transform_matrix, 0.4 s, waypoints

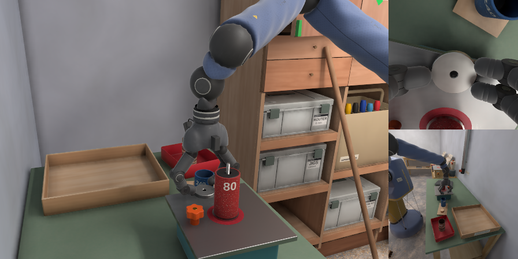R 752 -85 918, 0 0 -100, -82 -57 0, 45, tips 0 -36 159, 15 32 160, -15 32 160. Camera 727 656 1338, 7 -94 -34, -100 -8 2
matrix: 0.569 -0.822 -0.002 0.752 -0.822 -0.569 0.004 -0.085 -0.005 -0.001 -1.000 0.918; gripper: 0.045; thumb: 0.000 -0.036 0.159; index: 0.015 0.032 0.160; middle: -0.015 0.032 0.160

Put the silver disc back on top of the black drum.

matrix: 0.570 -0.822 -0.002 0.752 -0.822 -0.570 0.005 -0.084 -0.005 -0.001 -1.000 0.917; gripper: 0.028; thumb: 0.000 -0.035 0.159; index: 0.015 0.029 0.159; middle: -0.015 0.029 0.160
